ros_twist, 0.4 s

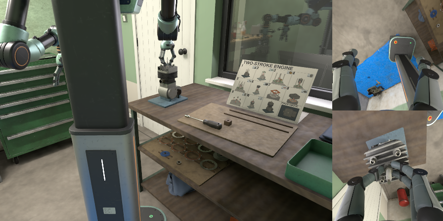R 637 -227 255, 1 0 -100, -49 87 0, 15, tips 0 -17 145, 12 15 146, -12 16 146. L 277 251 240, 0 0 -100, 0 -100 0, 126, tips 0 75 145, 12 -74 147, -12 -74 147. Base. Camera -784 -250 540, 92 3 -40, 2 -100 -2

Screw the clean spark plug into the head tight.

right_twist: {linear: {x: 0.002, y: 0.001, z: -0.002}, angular: {x: -0.01, y: 0.00, z: 1.72}}
right_gripper: {position: 0.010}
right_thumb: {thumb_x: 0.000, thumb_y: 0.006, thumb_z: 0.002}
right_index: {index_x: 0.000, index_y: -0.008, index_z: 0.003}
right_middle: {middle_x: 0.000, middle_y: -0.008, middle_z: 0.003}
left_twist: {linear: {x: 0.000, y: 0.000, z: 0.000}, angular: {x: 0.00, y: 0.00, z: 0.00}}
left_gripper: {position: 0.126}
left_thumb: {thumb_x: 0.000, thumb_y: 0.000, thumb_z: 0.000}
left_index: {index_x: 0.000, index_y: 0.000, index_z: 0.000}
left_middle: {middle_x: 0.000, middle_y: 0.000, middle_z: 0.000}
cmd_vel: {linear: {x: 0.000, y: 0.000}, angular: {z: 0.000}}
